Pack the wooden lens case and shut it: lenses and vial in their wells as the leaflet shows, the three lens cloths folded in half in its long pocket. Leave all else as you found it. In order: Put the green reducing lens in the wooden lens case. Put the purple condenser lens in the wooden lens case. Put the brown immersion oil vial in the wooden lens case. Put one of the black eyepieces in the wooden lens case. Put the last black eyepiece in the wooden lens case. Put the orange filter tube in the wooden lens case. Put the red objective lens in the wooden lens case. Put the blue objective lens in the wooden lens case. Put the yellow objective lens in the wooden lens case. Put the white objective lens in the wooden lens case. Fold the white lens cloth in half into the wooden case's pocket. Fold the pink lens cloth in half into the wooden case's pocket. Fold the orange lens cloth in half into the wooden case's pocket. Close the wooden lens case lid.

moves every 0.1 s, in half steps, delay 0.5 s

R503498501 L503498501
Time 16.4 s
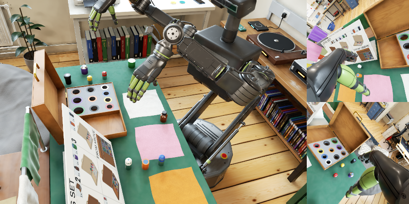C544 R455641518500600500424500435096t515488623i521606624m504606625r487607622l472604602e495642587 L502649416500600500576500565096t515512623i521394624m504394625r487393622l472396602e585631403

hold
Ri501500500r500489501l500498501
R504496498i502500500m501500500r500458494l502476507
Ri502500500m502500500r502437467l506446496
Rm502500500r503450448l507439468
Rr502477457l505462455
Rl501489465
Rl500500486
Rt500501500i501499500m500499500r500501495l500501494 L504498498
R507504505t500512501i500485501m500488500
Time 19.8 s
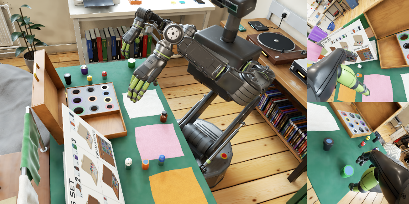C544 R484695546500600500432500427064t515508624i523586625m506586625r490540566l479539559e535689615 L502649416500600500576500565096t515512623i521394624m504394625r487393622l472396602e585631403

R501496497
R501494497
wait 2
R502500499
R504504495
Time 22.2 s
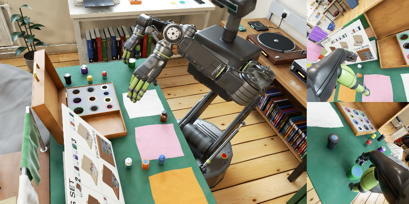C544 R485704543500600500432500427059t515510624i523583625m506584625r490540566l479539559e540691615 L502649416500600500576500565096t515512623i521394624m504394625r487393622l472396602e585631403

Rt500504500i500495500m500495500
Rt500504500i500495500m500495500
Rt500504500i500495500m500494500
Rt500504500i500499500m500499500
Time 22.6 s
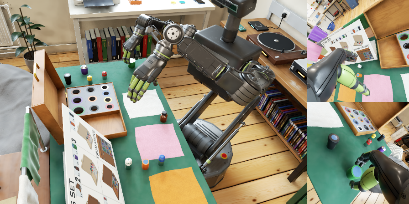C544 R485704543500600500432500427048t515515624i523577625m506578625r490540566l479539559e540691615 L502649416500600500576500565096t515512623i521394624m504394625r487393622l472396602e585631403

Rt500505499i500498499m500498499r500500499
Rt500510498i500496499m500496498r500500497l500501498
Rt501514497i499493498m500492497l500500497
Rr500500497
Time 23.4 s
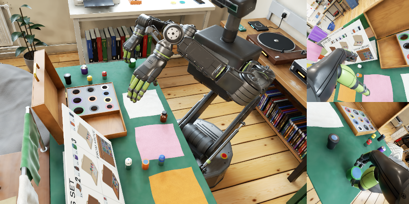C544 R485704543500600500432500427036t515521624i524571625m506572625r490540565l479540558e540691615 L502649416501600500576500565096t515512623i521394624m504394625r487393622l472396602e585631403

R502490499r500501497l500500498
R501476497
R499454498501502502500r500501497l500500498
R499430498501504502500e456480495
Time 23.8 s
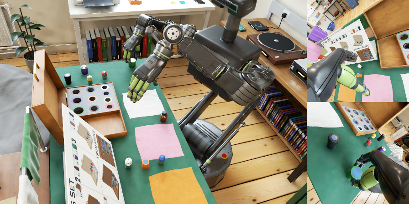C544 R485704543500600500432500427035t515521624i524570626m506571625r490540561l479540555e540691615 L502649416500600500576500565096t515512623i521394624m504394625r487393622l472396602e585631403

R496420489500504500500e441468492
R487420473500504500500r499501499l500501499e427448488
R476436452500504500500e421436482
R467462432500506500500
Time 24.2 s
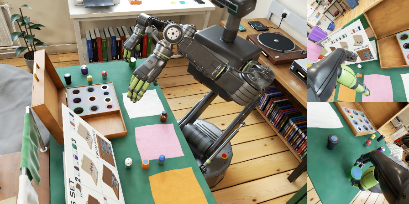C544 R485701543500600500432500427035t515521624i524570626m506571625r490541558l479540553e537689615 L502649416501600500576500565096t515512623i521394624m504394625r487393622l472396602e585631403

R461484421500506500500r500502499l500501500
R458494420500504500500
R458498420500504500500
R458500420500506500500
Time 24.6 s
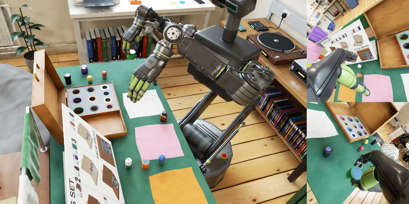C544 R483685540499600500429499429035t515521624i524570626m506571625r490541557l479541551e522679612 L502649416500600500576500565096t515512623i521394624m504394625r487393622l472396602e585631403

R457502419498506501500
R457500419498504501500
R458500420498504501500e454446438
R457500419499506503500e457450435
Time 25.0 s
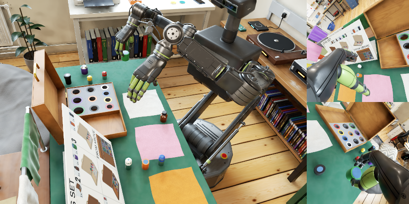C544 R474682523500600500427500432035t515521624i524570626m506571625r490543556l478542551e508664605 L502649416501600500576500565096t515512623i521394624m504394625r487393622l472396602e585631403

R458498420499506503500
R458500420498504501500
R458498420498504501500
R458498420499506503500
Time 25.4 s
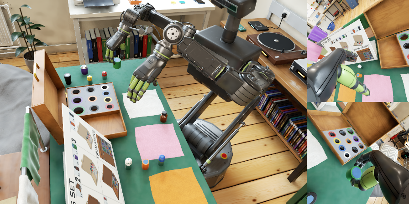C544 R465682506501600500425501434035t515521624i524570626m506571625r490543556l478542551e496653592 L502649416501600500576500565096t515512623i521394624m504394625r487393622l472396602e585631403

R457500419499506503500
R455500419499506503500e479480416
R456498421e484480413
R456498421499504503500e487488411
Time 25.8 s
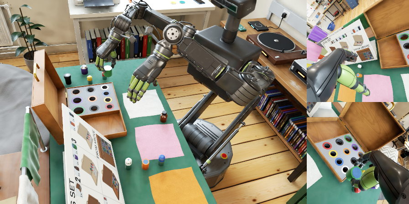C544 R456682488501600500422501437035t515521624i524570626m506571625r490543556l478542551e488645576 L502649416501600500576500565096t515512623i521394624m504394625r487393622l472396602e585631403

R456500421498506501500e491498409
R456500421498506501500e496500406
R456506424499506503500e500504402
R459518426
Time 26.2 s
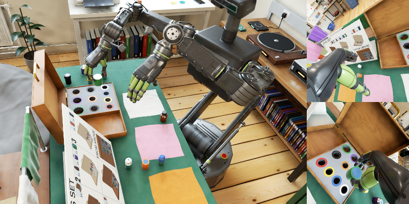C544 R446682471500600500420500440035t515521624i524570626m506571625r490543556l478542551e483640557 L502649416501600500576500565096t515512623i521394624m504394625r487393622l472396602e585631403

R470534446501504502500
R483548473501504502500
R492548493499504503500
R498534501
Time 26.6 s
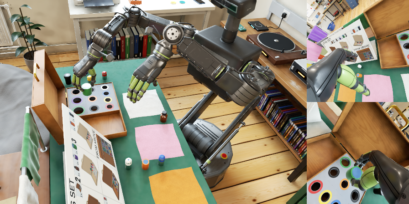C544 R437683453501600500418500443035t515521624i524570626m506571625r490543556l478542551e483639537 L502649416501600500576500565096t515512623i521394624m504394625r487393622l472396602e585631403

R502518504
hold
R503500501
hold
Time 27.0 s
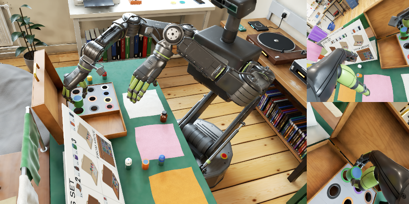C544 R431691443501600501416501446035t515521624i524570626m506571625r490543556l478542551e483645527 L502649416501600500576500565096t515512623i521394624m504394625r487393622l472396602e585631403

hold
hold
hold
R504496503
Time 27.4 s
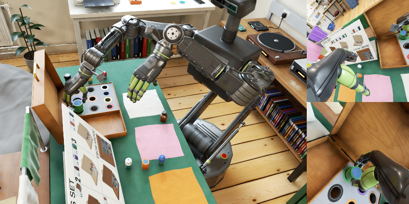C544 R431695443500600500416500446035t515521624i524570626m506571625r490543556l478542551e482646527 L502649416501600500576500565096t515512623i521394624m504394625r487393622l472396602e585630403

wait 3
R501500497499502498500
R498504496498502496500
R498504496500500496500
R499502498
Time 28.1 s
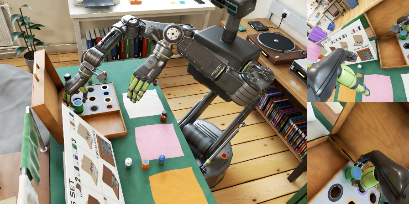C544 R431695444500600500416500446035t515521624i524570626m506571625r490543556l478542551e482646528 L502649416501600500576500565096t515512623i521394624m504394625r487393622l472396602e585631403

hold
hold
hold
R502500499
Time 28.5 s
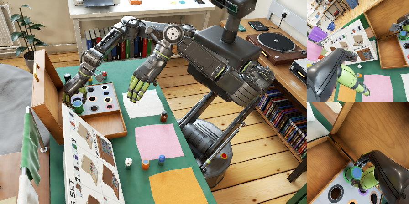C544 R430696443502600500415502447035t515521624i524570626m506571625r490543556l478542551e482647526 L502649416501600500576500565096t515512623i521394624m504394625r487393622l472396602e585631403

R502504499
R502508499
R503508501
R503510501
R503512501
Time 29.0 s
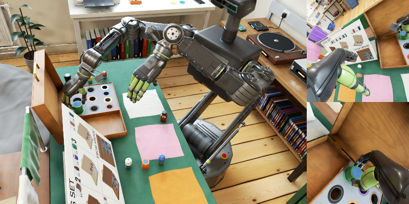C544 R430697443502600500415502447035t515521624i524570626m506571625r490543556l478542551e482647526 L502649416501600500576500565096t515512623i521394624m504394625r487393622l472396602e585631403

R503512501
R503508501
R503506501
hold
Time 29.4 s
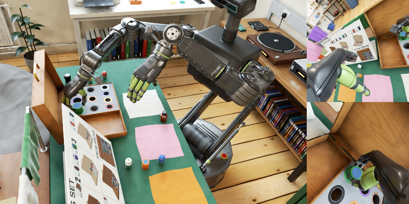C544 R430699443502600500415502447035t515521624i524570626m506571625r490543556l478542551e482649526 L502649416501600500576500565096t515512623i521394624m504394625r487393622l472396602e585631403

R503500501
hold
hold
R503504501
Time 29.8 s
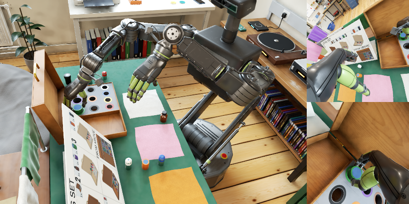C544 R430702443502600500415502447035t515521624i524570626m506571625r490543556l478542551e482650526 L502649416501600500576500565096t515512623i521394624m504394625r487393622l472396602e585631403

R503506501
R503506501
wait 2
Rt501507499i499496499m500497499
Rt500501500i500501500m500500501
Rt500498500i500502500m500502500
Rt500496500i500504500m500504500
Rt500490500i500512500m500511499r500499502l500499501
Rr500496504l501498505
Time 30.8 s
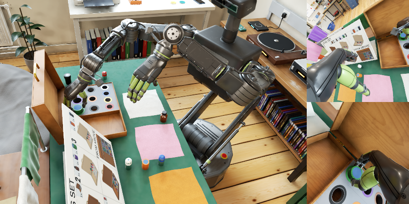C544 R430702443502600499415501447035t515520624i524570626m506571625r490543556l478542551e482650526 L502649416501600500576500565096t515512623i521394624m504394625r487393622l472396602e585631403

Rt500495500i500507500m500506500r500499505l500499503
Rr500499503l501499505
Rt500501500m501501500r500501504l501499504
R502498499
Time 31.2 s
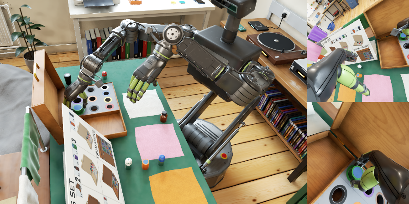C544 R430703443502600500415502447046t515516624i524576626m506576625r490543556l478542551e482651526 L502649416501600500576500565096t515512623i521394624m504394625r487393622l472396602e585631403

Rm501502500r500501503l500500502
Rr500500502l500500501
Rm500502501
R503490501t500499500m500503501r500499501 L503498501
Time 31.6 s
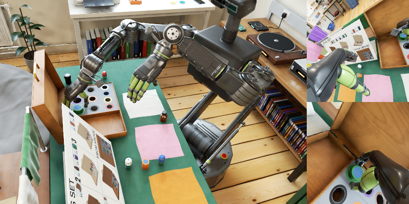C544 R430703443502600500415502447057t515511624i524583626m506582625r490541562l479540557e482650526 L502649416501600500576500565096t515512623i521394624m504394625r487393622l472396602e585631403

R503476501r500499501e503486496
R503454501e505476497
R503430501m499499500e507470496
R502422515e505470509
R498430542500502500500e501470534
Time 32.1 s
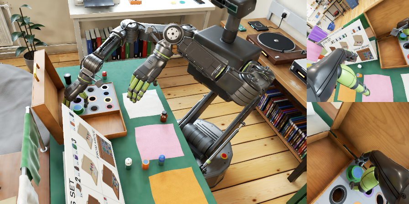C544 R430703443502600500415502447056t515511624i524583626m507582625r490541565l479539559e482650526 L502649416501600500576500565096t515512623i521394624m504394625r487393622l472396602e585631403

R496452566500506500500
R493474582500506500500
R492492589500506500500
R493496591501506502500
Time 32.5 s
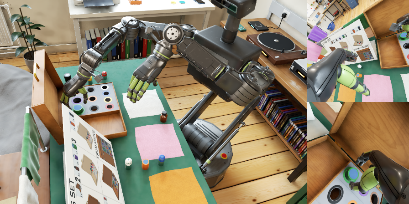C544 R430692443502600500415502447058t515510624i524583626m506584626r490540566l479539559e483644527 L502649416501600500576500565096t515512623i521394624m504394625r487393622l472396602e585630403

R495496590501506502500
R495494590500506500500e508502576
R495496590502506499500
R495494590503506501500
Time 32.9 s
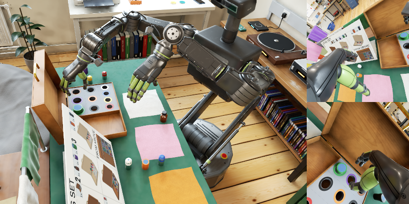C544 R429684458502600499414501450058t515510624i524583626m506583626r490540566l479539559e482641542 L502649416501600500576500565096t515512623i521394624m504394625r487393622l472396602e585631403

R493496591501506502500
R493496591500506500500
R493496591500506500500
R495494590501506502500
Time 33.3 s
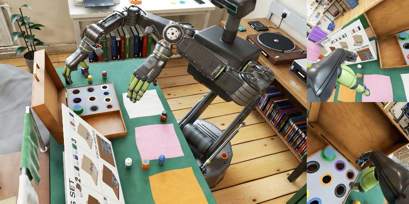C544 R427684477501600499411500454058t515510624i524583626m506583626r490540566l479539559e483642559 L502649416501600500576500565096t515512623i521394624m504394625r487393622l472396602e585631403

R495496590503506501500
R495498590503506501500e528514555
R494508576
R496522555
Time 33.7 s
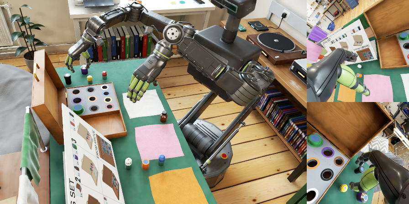C544 R425684497501600499409500458058t515510624i524583626m506583626r490540566l479539559e487646574 L502649416501600500576500565096t515512623i521394624m504394625r487393622l472396602e585631403

R499530530
R501528511500500500500
R504518503
hold
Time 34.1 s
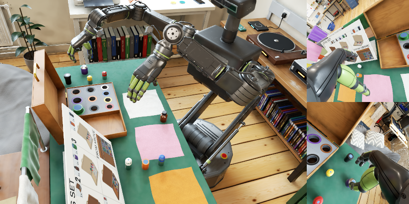C544 R423684516500600500407500462058t515510624i524583626m506583626r490540566l479539559e492650586 L502649416501600500576500565096t515512623i521394624m504394625r487393622l472396602e585631403

hold
R502498499
R502498499
R502502499
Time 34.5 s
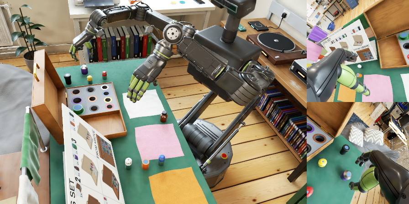C544 R422690522500600500408500462058t515510624i524583626m506583626r490540566l479539559e494653589 L502649416501600500576500565096t515512623i521394624m504394625r487393622l472396602e585631403

R502512499
R501526497
R499540498
R499546498
R502542499
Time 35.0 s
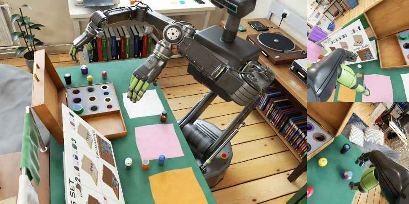C544 R422691522500600500408500462058t515510624i524583626m506583626r490540566l479539559e494653589 L502649416501600500576500565096t515512623i521394624m504394625r487393622l472396602e585631403

R502532499
R503522501
R503512501
hold
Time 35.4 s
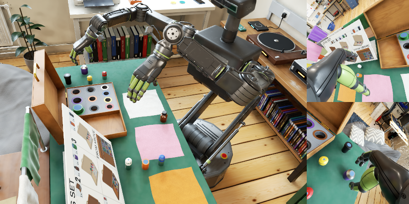C544 R422698522500600500408500462058t515510624i524583626m506583626r490540566l479539559e494655589 L502649416501600500576500565096t515512623i521394624m504394625r487393622l472396602e585631403

hold
hold
Rt500505500i500495500m500495500
hold
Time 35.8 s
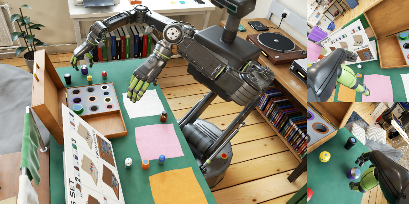C544 R421705522500600500408500462058t515510624i524583626m506583626r490540566l479539559e494656589 L502649416501600500576500565096t515512623i521394624m504394625r487393622l472396602e585631403

Rt500505500i500495499m500494499
Rt500504500i500495499m500494499
Rt500504500i500495500m500495500
Rt500504500m500495500
Rt500504500i500496500m501495500
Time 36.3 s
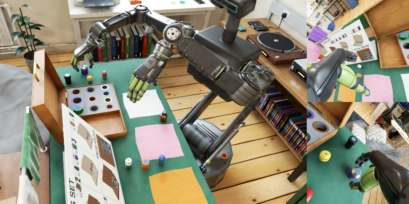C544 R421705521500600500408500462051t515514624i524579626m506580626r490540566l479539559e494656589 L502649416501600500576500565096t515512623i521394624m504394625r487393622l472396602e585631403

Rt500504500i500495500m501495500
Rt500504500i500495500m500495500
Rt500504500i500496500m500495500
Rt500504500i499500500m500498500
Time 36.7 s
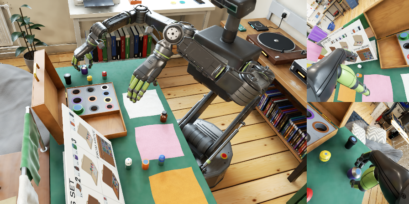C544 R421705521500600500408500462040t515518624i524573625m506573625r490540566l479539559e494656589 L502649416501600500576500565096t515512623i521394624m504394625r487393622l472396602e585631403

Ri500498499
Rt500509498i499496499m500496498r500500498l500500498
Rt501514496i499493498m499493497r500500497
Rr500500497l501500497
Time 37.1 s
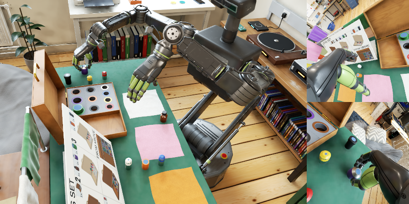C544 R421705521500600500408500462031t515522625i524569625m507568626r490540566l479539559e494656589 L502649416501600500576500565096t515512623i521394624m504394625r487393622l472396602e585631403

Rt501514497i499492499m500492498r500500497
Rr500500497l501501498
Rr500500497l501501498
hold
R503490501r500501497l500500498
R503476501
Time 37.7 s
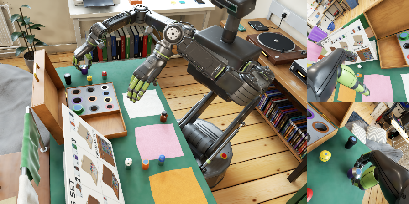C544 R421705521500600500408500462029t515524624i523568625m506567625r490540562l479539556e494656589 L502649416501600500576500565096t515512623i521394624m504394625r487393622l472396602e585631403

R502452499r500501498l500500498
R501430497
R502420487r499501498l500501499
R504422470500496500500e490468478
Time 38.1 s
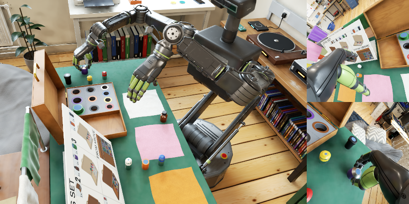C544 R421705522500600500408500462029t515523624i523568626m507567626r490540559l479540554e494656589 L502649416501600500576500565096t515512623i521394624m504394625r487393622l472396602e585631403

R506438449500494500500e482464464
R506462428500492500500
R507486414502492499500
R507496409500492500500
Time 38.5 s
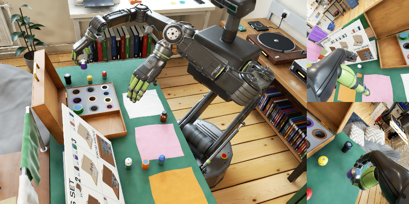C544 R421693521500600500408500462029t515523624i523568626m507567626r490541557l479540552e493654588 L502649416501600500576500565096t515512623i521394624m504394625r487393622l472396602e585631403

R508498411500494500500
R508496411500494500500
R508496411498492501500
R508498411498492501500
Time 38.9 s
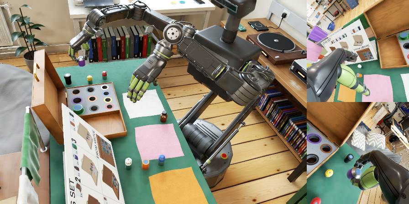C544 R422684507500600500410500457029t515523624i523568626m507567626r490542556l478541552e488647578 L502649416501600500576500565096t515512623i521394624m504394625r487393622l472396602e585631403

R506498412498494501500e487486427
R508498411501494502500e491486422
R507504414501494502500e494492423
R507520418500494500500
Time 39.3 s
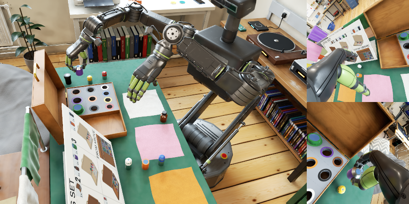C544 R423684487501600500412501452029t515523624i523568626m507567626r490542556l478541552e484644564 L502649416501600500576500565096t515512623i521394624m504394625r487393622l472396602e585631403

R507534439498496501500
R506546469
R503544494
R503534501
